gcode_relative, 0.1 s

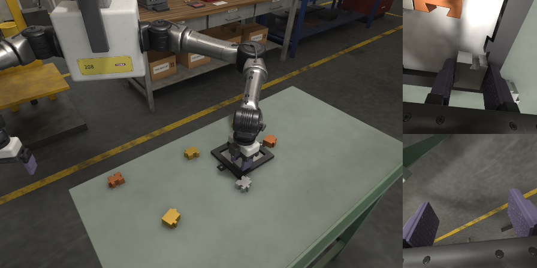R 529 -240 99, 0 0 -100, 0 -100 0, 94. L 542 455 34, 0 0 -100, 89 45 0, 40. Base. Camera 1139 226 690, -75 12 -65, 16 99 0

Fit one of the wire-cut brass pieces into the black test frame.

T2 G91 G1 X-1.0 Y0.0 Z6.4
